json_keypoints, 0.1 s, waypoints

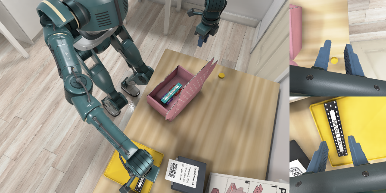R 634 -381 74, 1 -1 -100, -95 -30 -1, 39. L 462 223 162, 0 0 -100, 3 100 0, 26. Base. Camera 723 -426 865, -34 32 -88, 74 67 -4
{"right": {"points": [633.1, -380.7, 194.1, 662.4, -372.5, 74.4, 606.4, -390.3, 73.9]}, "left": {"points": [462.3, 222.0, 281.7, 462.4, 245.5, 161.8, 461.1, 199.5, 161.6]}, "base": [0.0, 0.0, 0.000]}

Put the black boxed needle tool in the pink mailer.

{"right": {"points": [634.6, -381.0, 155.4, 663.9, -373.1, 35.7, 607.9, -390.7, 35.2]}, "left": {"points": [462.4, 221.9, 281.4, 462.6, 245.9, 161.5, 461.2, 199.0, 161.3]}, "base": [-0.1, -0.1, 0.000]}
